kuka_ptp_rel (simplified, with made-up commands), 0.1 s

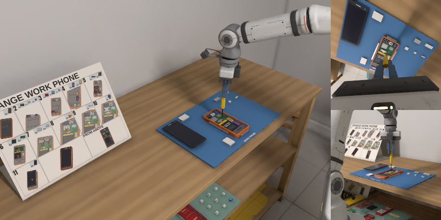R joints 5 21 93 0 67 -18, 589 -46 142, 0 0 -100, 23 -97 0, 13. Torso joints 347. Camera 306 948 775, 39 -72 -58, -88 -47 0

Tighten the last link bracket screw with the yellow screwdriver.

PTP_REL {A1 0.03, A2 0.04, A3 0.04, A4 -0.01, A5 -0.15, A6 -11.94}
GRIP(6.5)
